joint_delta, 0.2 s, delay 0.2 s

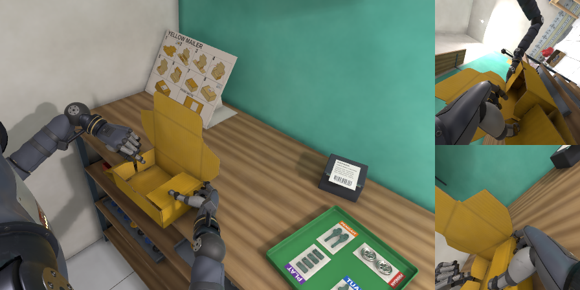R joints 18 28 -47 104 67 -18 56, 474 61 887, -10 99 -12, 99 9 -12, 65, tips 22 -9 123, 15 99 126, 7 43 74, -10 41 67, -22 39 59. L joints -11 25 24 119 92 -80 -81, 408 247 892, 48 -38 -79, -12 87 -48, 37, tips 16 -11 124, 15 -82 125, 6 -44 74, -10 -40 66, -21 -39 60. Torso joints 677. Base. Camera 133 -424 1501, 53 59 -61, 77 -64 6

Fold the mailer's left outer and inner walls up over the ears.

R504502485489519519473497t484503499i500499500m499500501r500500500l500500500 L502500499497501500500499t502499500i500500500m500500500l500500500
